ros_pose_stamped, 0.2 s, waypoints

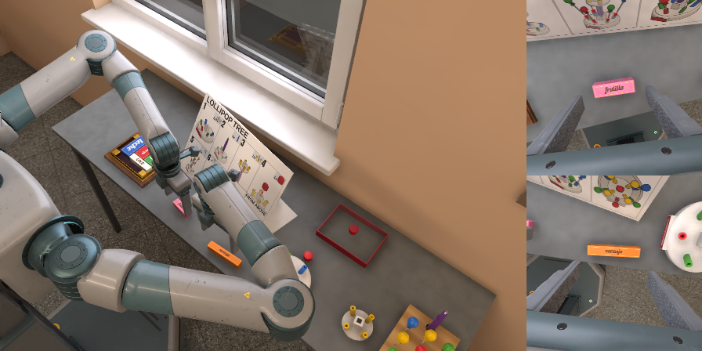R 400 -304 139, 0 0 -100, -1 -100 0, 103. L 438 -79 59, 0 0 -100, -15 -99 0, 95. Base. Camera 11 -771 1208, 47 38 -80, 64 -77 1
right_pose: {position: {x: 0.3998, y: -0.3042, z: 0.1389}, orientation: {x: -1.000, y: 0.005, z: -0.001, w: 0.000}}
right_gripper: {position: 0.1026}
left_pose: {position: {x: 0.4379, y: -0.0795, z: 0.0589}, orientation: {x: -0.997, y: 0.074, z: -0.002, w: 0.000}}
left_gripper: {position: 0.0949}
base: {forward: 0.0000, left: 0.0000, turn_left: 0.000}

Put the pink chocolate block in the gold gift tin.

right_pose: {position: {x: 0.4001, y: -0.3043, z: 0.1387}, orientation: {x: -1.000, y: 0.005, z: -0.001, w: 0.000}}
left_pose: {position: {x: 0.4391, y: -0.0803, z: 0.0356}, orientation: {x: -0.998, y: 0.069, z: 0.002, w: -0.002}}
base: {forward: 0.0000, left: -0.0001, turn_left: 0.000}
